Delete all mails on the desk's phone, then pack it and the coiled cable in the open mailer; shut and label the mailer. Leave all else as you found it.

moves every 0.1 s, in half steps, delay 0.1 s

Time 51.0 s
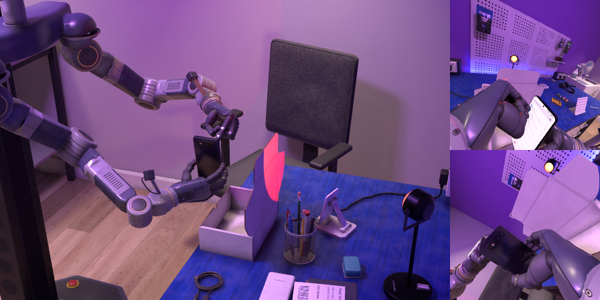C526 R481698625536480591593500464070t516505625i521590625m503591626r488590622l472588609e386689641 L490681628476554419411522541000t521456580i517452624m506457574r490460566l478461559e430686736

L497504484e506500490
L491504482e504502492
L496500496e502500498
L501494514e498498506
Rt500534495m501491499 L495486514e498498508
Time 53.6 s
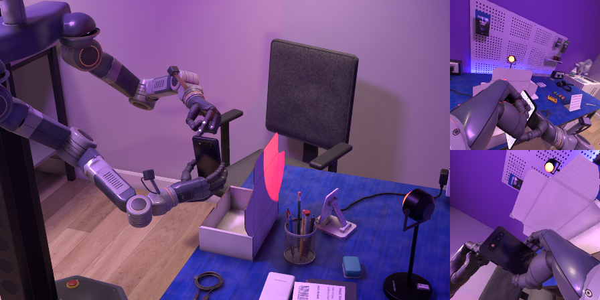C526 R481698625535480591593500464070t515506625i521590625m504591626r487591622l472588609e386688640 L475677629477555420411522541000t521456580i517452624m506457574r490460566l478461559e424688740

L505496512
L528502509e514488503
L548512494e531484489
L559516485e535486480
L555518484
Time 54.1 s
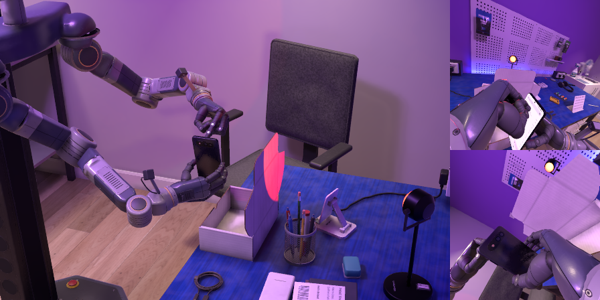C526 R481698625535480591593500464070t514505625i521590625m504591626r487591622l472588609e386689641 L485679629477555420412522541000t521456580i517452624m506457574r490460566l478461559e429685738

L535512488
L511504488
L497502484
L491504482500500500500
L496500496
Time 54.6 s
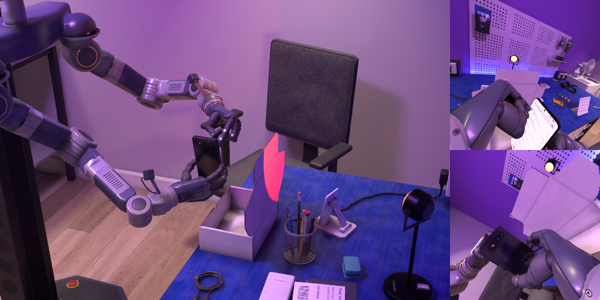C526 R481698625535480591593500464070t514505625i521590625m504591626r487591622l472588609e386689641 L489681625477555420412522541000t521456580i517452624m506457574r490460566l478461559e432685735

L501494512
L495486514
Rt503534495r501495500 L484482503
L482488489
L487498481e508494496
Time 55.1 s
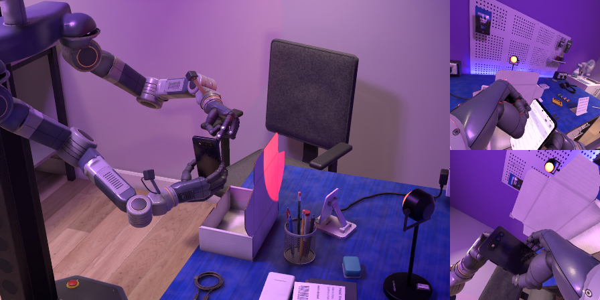C526 R481698625535480591593500464070t515505625i521590625m504591626r488591622l472588609e386689641 L488679626477555420412522541000t521456580i517452624m506457574r490460566l478461559e431685736

L496498494
L501496516
L488506538
L472518545
L477512527
